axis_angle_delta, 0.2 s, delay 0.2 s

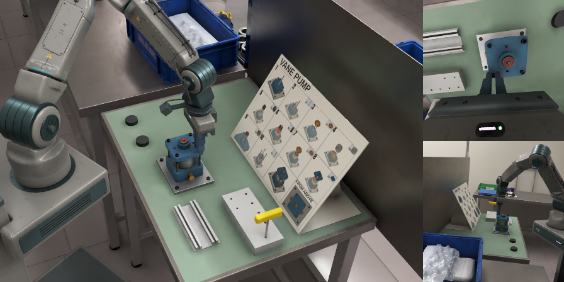R 379 -264 116, 1 0 -100, 48 88 0, 8. Base. Camera -439 -954 1047, 60 47 -65, 63 -78 1

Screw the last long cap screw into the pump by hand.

position: 0.0 0.0 0.0; gripper: 2.1
base: 0.0 0.0 0.0
